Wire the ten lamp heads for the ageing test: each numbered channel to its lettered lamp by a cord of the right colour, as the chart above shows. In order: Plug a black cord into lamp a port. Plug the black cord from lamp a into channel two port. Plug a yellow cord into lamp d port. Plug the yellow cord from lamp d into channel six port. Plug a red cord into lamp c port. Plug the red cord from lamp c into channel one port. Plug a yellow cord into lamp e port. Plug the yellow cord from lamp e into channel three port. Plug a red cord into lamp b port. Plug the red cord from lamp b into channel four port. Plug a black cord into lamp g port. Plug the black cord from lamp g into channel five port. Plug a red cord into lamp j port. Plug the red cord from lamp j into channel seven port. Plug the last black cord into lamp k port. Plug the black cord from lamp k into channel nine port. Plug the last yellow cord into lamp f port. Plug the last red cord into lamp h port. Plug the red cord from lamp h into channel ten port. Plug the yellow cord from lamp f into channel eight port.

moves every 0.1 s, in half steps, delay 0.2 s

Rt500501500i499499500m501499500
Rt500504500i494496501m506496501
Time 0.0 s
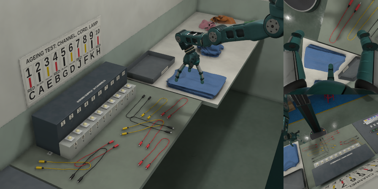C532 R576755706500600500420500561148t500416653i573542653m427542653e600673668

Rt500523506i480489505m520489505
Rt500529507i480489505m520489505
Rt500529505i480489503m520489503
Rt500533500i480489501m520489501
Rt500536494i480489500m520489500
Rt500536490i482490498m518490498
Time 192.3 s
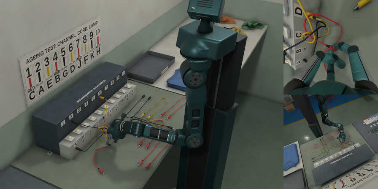C532 R466795608458585531563553443020t500529606i513508652m491505650e567767584

R516508489499506492500
hold
hold
R501500498
hold
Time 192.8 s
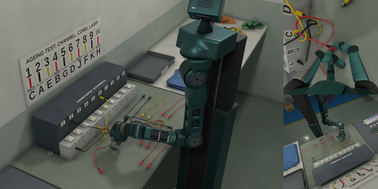C532 R470797606465588533564548440020t500529606i513508652m491505650e566767585

hold
R500500500
hold
hold
hold
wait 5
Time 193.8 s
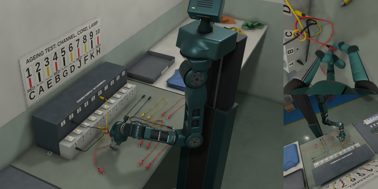C532 R470797605465588533564548440020t500529606i513508652m491505650e566767585

hold
hold
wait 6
R500502500
Re500492500
Re503484500
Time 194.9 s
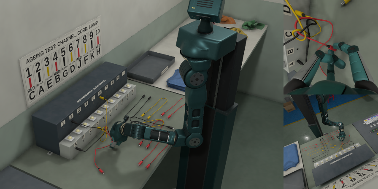C532 R470797605465588533564548440020t500529606i513508652m491505650e566767585

Re504476501
Re504472501
Re504468501
Re503464500
Re502460501
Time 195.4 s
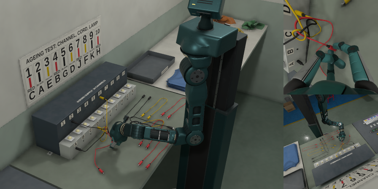C532 R470797606465588533564548440020t500529606i513508652m491505650e567761585

Re500458500
Re500458500
Re497458500
Re496458499
Re496458499
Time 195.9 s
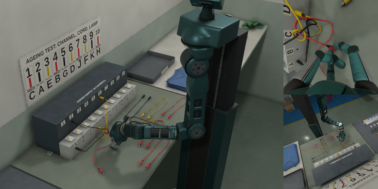C532 R470797606465588533564548440020t500529606i513508652m491505650e567753585

Re493458500
Re493458500
Re493462500
Re493468500
Re493476500
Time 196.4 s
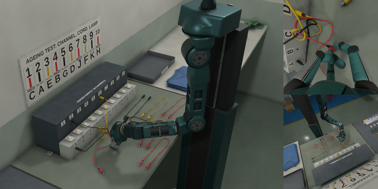C532 R470797606465588533564548440020t500529606i513508652m491505650e566742585

R500498500
Re497490500
hold
hold
hold
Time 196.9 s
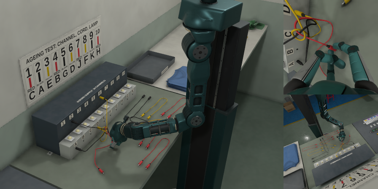C532 R470797606465588533564548440020t500529606i513508652m491505650e564736584

hold
hold
R508500493498504499500
R514500488498506499500
R519500484498508496500
R519500484498508496500
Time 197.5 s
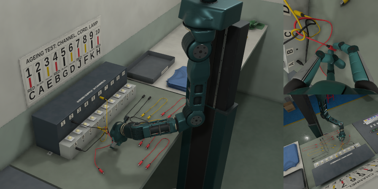C532 R472797604466588533563547438020t500529606i513508652m491505650e565736585

R520500483498510496500
R520500483497510498500
R522500481495510496500
R523500482495510496500
R522502484495510496500
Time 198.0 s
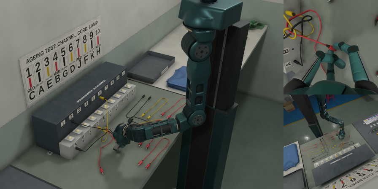C532 R476797601471590533559545433020t500529606i513508652m491505650e565736585

R518502483495512496500
R508500486494522495500
R496500489492534494500
R486502492490542493500
R482502494488546493500
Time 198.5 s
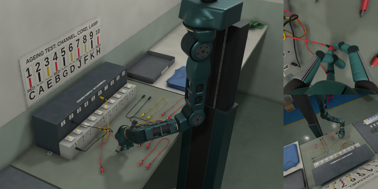C532 R481797597478592533550539423020t500529606i513508652m491505650e564736585

R481500496486546495500
R482500497486546495500
R482500497488546496500
R481502498490546497500
R480502500490546500500
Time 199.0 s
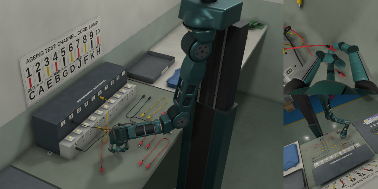C532 R477798595495596527517528405020t500529606i513508652m491505650e547735580

R479502502490548500500
R480502503492548501500
R480504503493546500500
R483508502494538501500
R485510504496530502500
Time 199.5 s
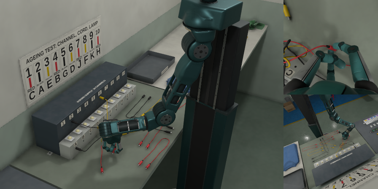C532 R472799595505598519476520405020t500529606i513508652m491505650e530731578

R492516501497518500500
R496520502
R500516500
hold
hold
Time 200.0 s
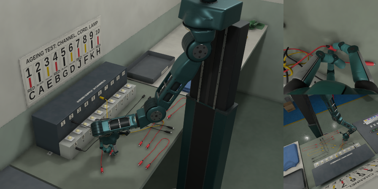C532 R469802596508598515459517410020t500529606i513508651m491505650e520727579

hold
hold
hold
hold
hold
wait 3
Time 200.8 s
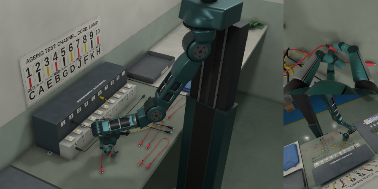C532 R469803596508599515459517410020t500529606i513508651m491505650e519727579

hold
Rt500500497i502501500m497502498
Rt500500498i504502500m492505499
Ri505503500
Rm492505499
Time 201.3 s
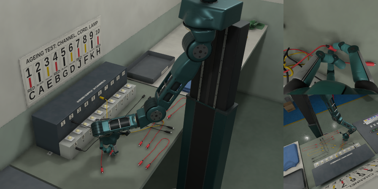C532 R469803596508599515459517410023t500529604i514508651m488507649e519727579

Rt500500501m492505499
Rt500500502i502501502m498501501
Ri499500502m501499501
R500500500i497498502m504498501
Ri496498502
